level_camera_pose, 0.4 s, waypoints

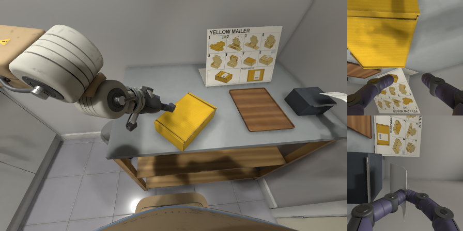R 633 332 306, -17 1 99, 0 -100 1, 0, tips 0 -5 145, 0 5 146. L -32 325 314, 39 68 62, -83 -4 56, 40, tips 0 32 146, 0 -24 147. Base. Head -5 52. Camera 1304, 0 79 62, 100 0 0
R658583327483501599500400501000t500500500i500500500 L492581329539568562417496556040t500500500i500500500 B500500500 E500500

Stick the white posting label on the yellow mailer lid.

Rt500524485i500462472 L492581329539568562417496556024t500491500i500508500
